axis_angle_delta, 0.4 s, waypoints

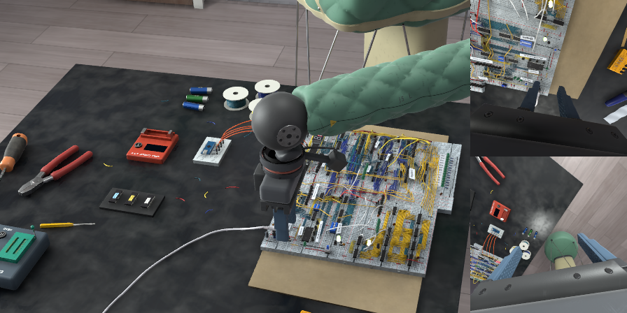R 640 57 327, 0 0 -100, 0 -100 0, 110. L 644 713 62, 0 -1 -100, 70 71 0, 35. Camera 1094 1573 919, -32 -74 -59, -89 45 -8

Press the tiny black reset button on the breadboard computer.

right position: -0.1 -0.1 0.1
left position: -1.3 -1.5 7.9; rotation: 0.95 -0.29 0.08 0.3; gripper: 6.5
